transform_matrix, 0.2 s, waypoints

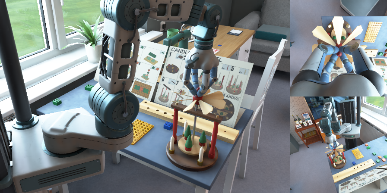R 519 -34 287, 0 0 -100, 18 98 0, 9, tips 0 -12 157, 14 0 157, 0 15 157, -14 0 157. Base. Camera 13 -764 757, 33 80 -50, 92 -38 0
matrix: -0.984 0.178 0.003 0.519 0.178 0.984 -0.003 -0.034 -0.003 -0.003 -1.000 0.287; gripper: 0.009; thumb: 0.000 -0.012 0.157; index: 0.014 0.000 0.157; middle: 0.000 0.015 0.157; ring: -0.014 0.000 0.157
base: 0.000 0.000 0.000

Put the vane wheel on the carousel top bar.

matrix: -0.984 0.178 0.003 0.519 0.178 0.984 -0.003 -0.034 -0.004 -0.003 -1.000 0.284; gripper: 0.000; thumb: 0.000 0.010 0.142; index: -0.020 0.001 0.131; middle: 0.000 -0.021 0.130; ring: 0.019 0.001 0.132
